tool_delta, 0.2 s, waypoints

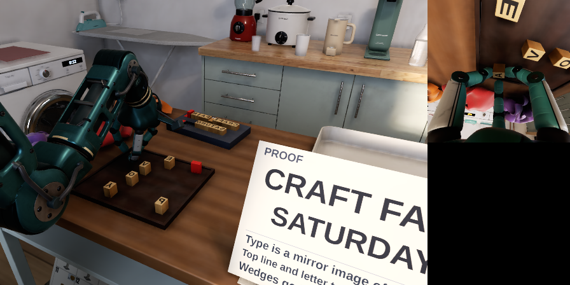R -192 371 648, -28 95 17, -66 -6 -75, 21, tips 0 -20 152, 18 10 152, -14 8 151. Base. Camera 406, 1 47 88, 100 -2 0

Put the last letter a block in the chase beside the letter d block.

R499500496500500500484t500504499i494497498m503498499 B500500500
